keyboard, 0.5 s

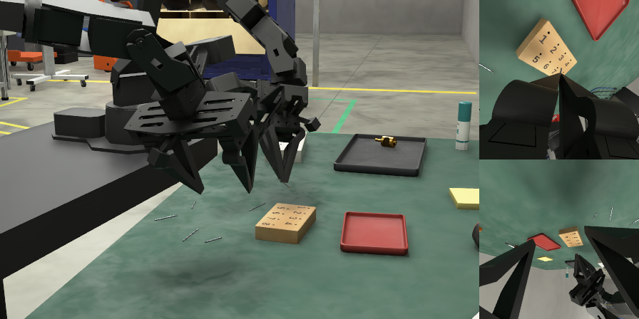R -22 226 746, 39 85 35, -84 17 51, 66. L 56 268 916, -2 82 -57, 23 -55 -80, 1. Camera 1162, 0 26 97, 100 1 0

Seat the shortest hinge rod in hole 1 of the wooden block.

L> d20 r6 s2 k6 q22 j21 x1
